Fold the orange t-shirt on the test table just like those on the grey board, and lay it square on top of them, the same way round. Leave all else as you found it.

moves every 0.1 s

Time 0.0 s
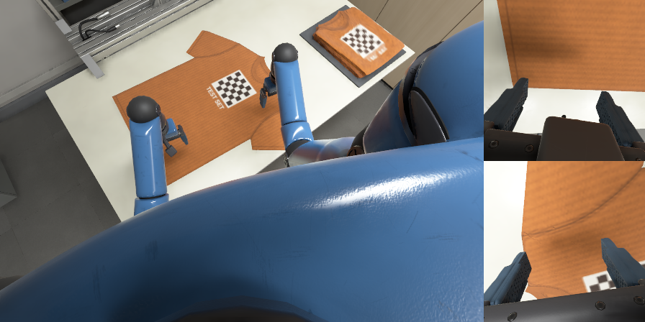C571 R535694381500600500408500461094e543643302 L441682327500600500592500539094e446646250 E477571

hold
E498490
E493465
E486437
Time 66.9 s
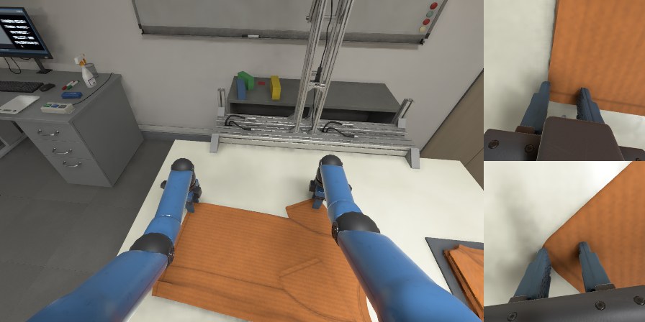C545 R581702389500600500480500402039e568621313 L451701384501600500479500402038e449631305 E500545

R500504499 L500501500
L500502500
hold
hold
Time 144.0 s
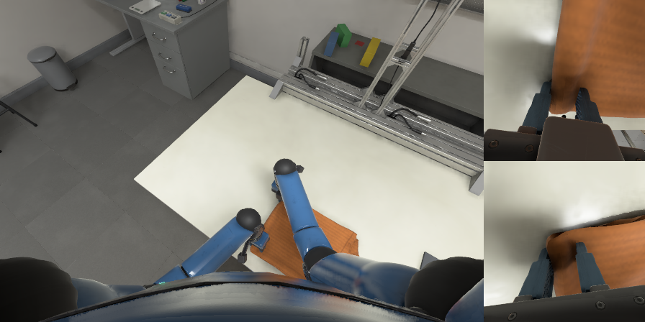C557 R548721340516598490581481445032e552649268 L517721296517598490581480445035e449652248 E500558

hold
hold
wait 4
R499501500499500499496 L499501501499500500496
R498502501498500498490 L498501501498501499492
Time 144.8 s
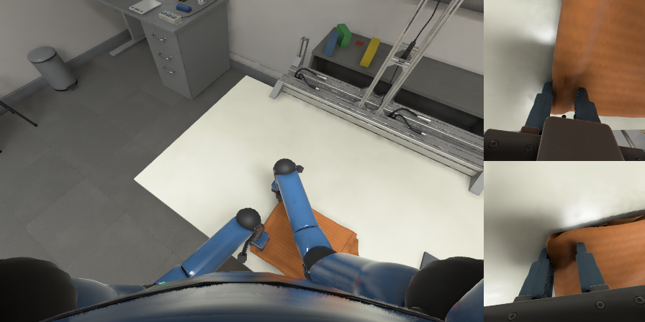C557 R547721340517598489581480445032e551649269 L516722296517598489581480446032e449652248 E500558

R498502501497500498490 L498501501498501498500
R498501501497500497500 L497501501498500498490
R498501501498500496500 L498501501498500497500
R498501501498500496494 L498501501498500497494
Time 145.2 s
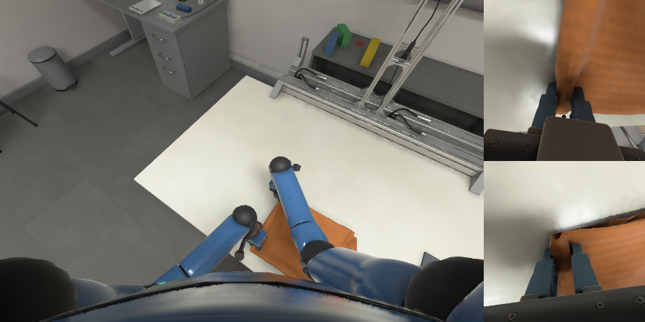C557 R547722340521597486580475446023e550648272 L516722296521597486580475446022e449652248 E500558

R498501501497500497500 L498500502498500497500
R498501501497500497495 L498501502498500496496
R499501501497500496500 L498501501497500496500
R499501501497500496494 L498501501497500497495
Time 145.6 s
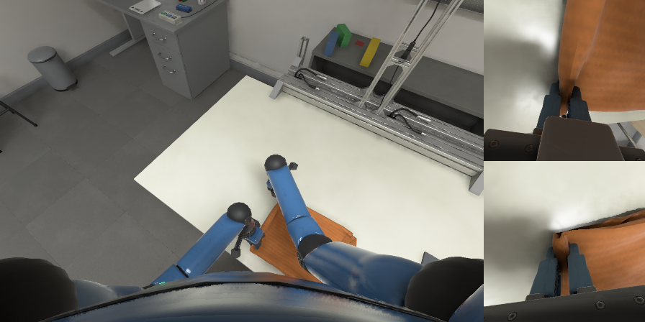C557 R546721341526595482579468447016e548647276 L515721297526595482578468447015e448652247 E500558

R498501501498500496500 L498501501498500497500
R498502501498500497500 L497502501498500497500
hold
R499501500499500499500
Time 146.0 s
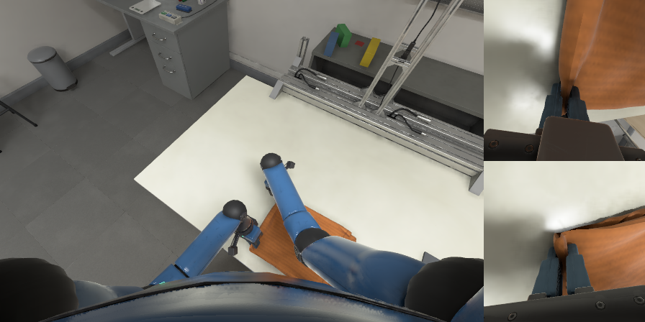C557 R546721341530593479577463448012e547645279 L514721297531593479577463448011e448652247 E500558

R500501500500500500496 L500501500500500500500
R500501500500500500492 L500501500500500500496
R500502500500500500496
hold
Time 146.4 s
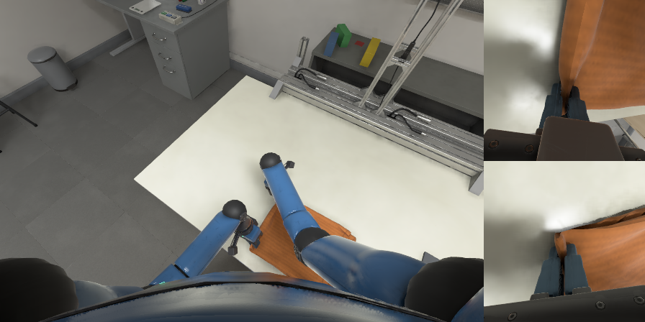C557 R545721341531593479577462448009e547645279 L514721297531593479577463448011e448652247 E500558

L499502500
hold
hold
R500502499500500500495
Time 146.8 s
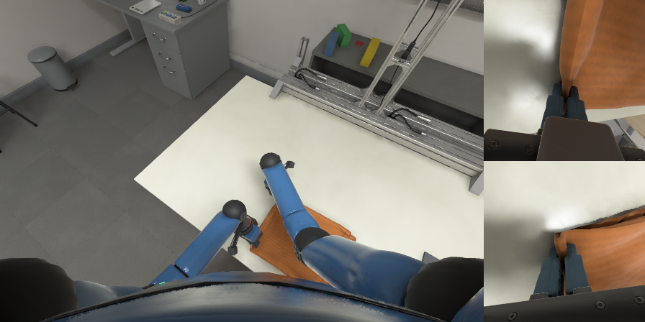C557 R545721341531593479577462448010e547645279 L514721297531593479577463448009e448652247 E500558

hold
hold
hold
hold
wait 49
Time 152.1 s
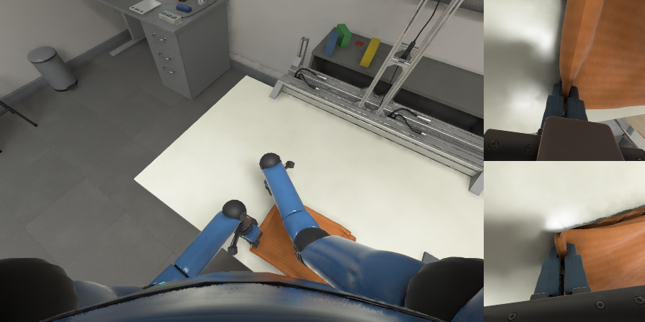C557 R545721341531593479577462448009e547645279 L514721297531593479577463448009e448652247 E500558

R500498500501501504500 L500498500501501503500
R501494500503502507500 L500493500503502506500
R501492500504502507500 L500491500504502507500
R501490500505501507500 L500490500505501507500
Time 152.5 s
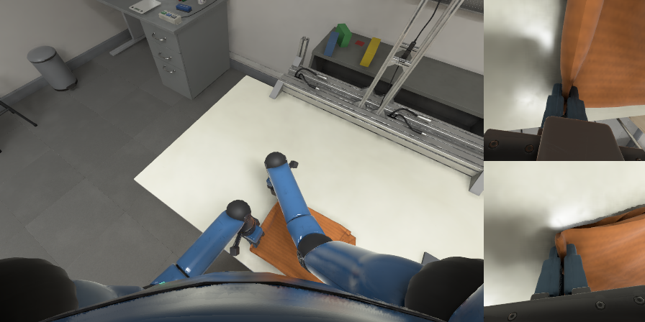C557 R545718341524596482578470445008e549647275 L514718297524595482578470445008e449652247 E500558

R501489501505501507500 L499489501505501507500
R500488501505500507500 L499488501505501507500
R500488502505500507500 L500487501505501507500
R501488501505501507500 L499487502505500507500
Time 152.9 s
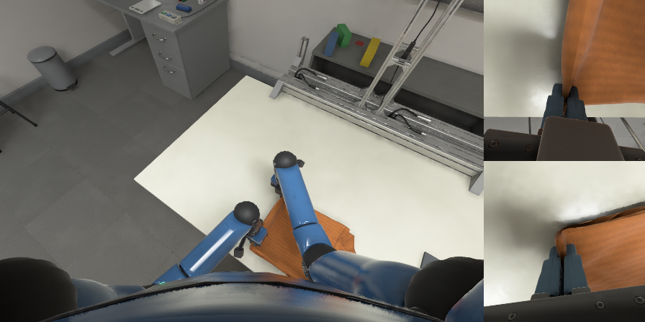C557 R546713342513599490580484443008e552649269 L514713298513599490580483442008e449652248 E500558

R501487501505501507500 L499488502505501507500
R500487502505501507500 L499487502505501507500
R501487502505501507500 L499486503505501507500
R501486502505501507500 L499486503505501507500
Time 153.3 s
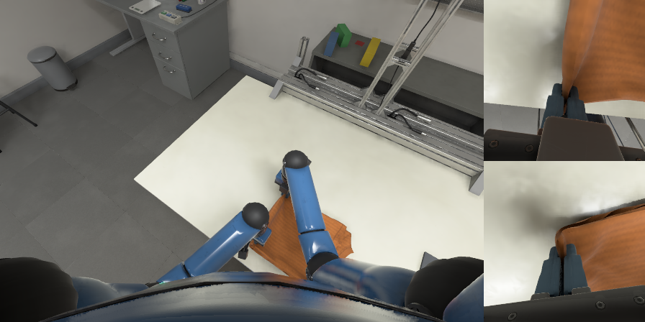C557 R546707342502600498580497441008e554650264 L514707299503600498580497440008e451652249 E500558

R500486502505502506500 L498486502505501507500
R500486502505502506500 L498486503504502507500
R501485502505502506500 L498486504504502507500
R501485503505502507500 L497485506505502506500
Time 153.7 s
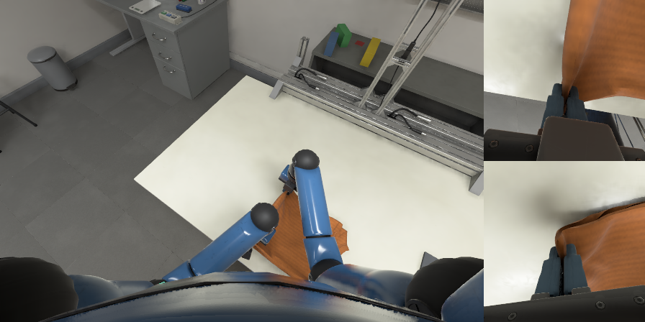C557 R546701343493600505578509439008e555651260 L513701300492600505578509439008e453652250 E500558

R500486503505503507500 L496485506505503506500
R500485504505504506500 L495485507505504507500
R500485504505504506500 L494485509505504507500
R500485504505504506500 L494485509505504506500
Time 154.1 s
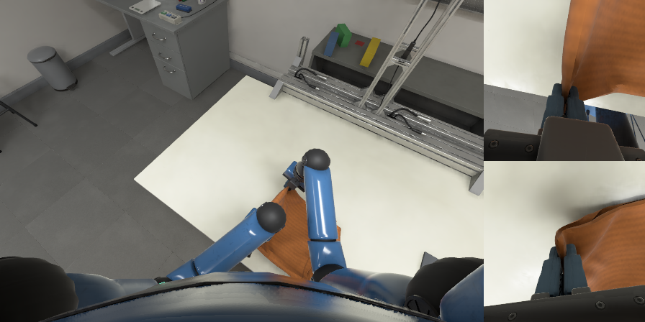C557 R546694345483598514574522436008e556651258 L511694304483598514574522436008e455651251 E500558

R500485505505505506500 L493485510505505506500
R500484505505505506500 L493484511505505506500
R500484505506506506500 L492484513506505506500
R499484506506506506500 L491484513506506506500
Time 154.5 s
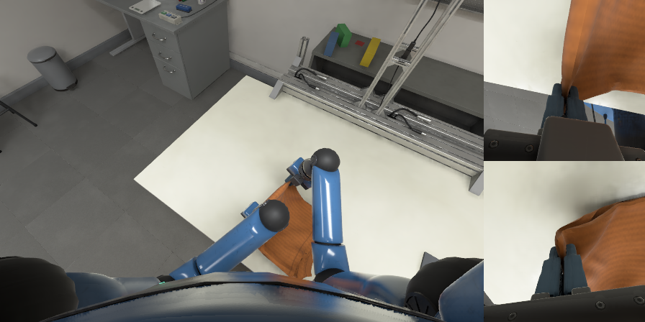C557 R546687347476594523566533432008e556651256 L507687309477594523566533433008e457651252 E500558

R499484506506506505500 L491484514506507506500
R499484506505507505500 L491484515506507505500
R499484506505507505500 L491484516505506505500
R499485506505506504500 L491485515505506504500
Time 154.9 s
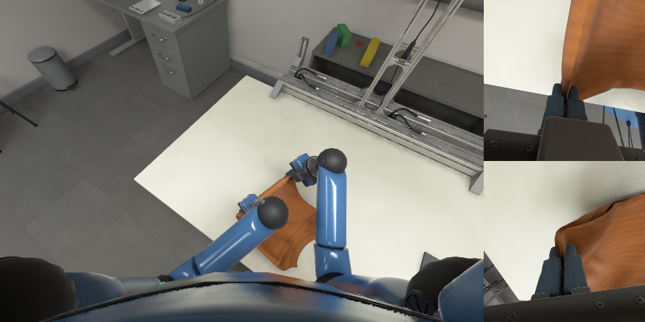C557 R546680350472590533556544430008e556651254 L503680316472590534556544430008e457651253 E500558

R499491504503504502500 L495490509503504503500
hold
R500499500
hold
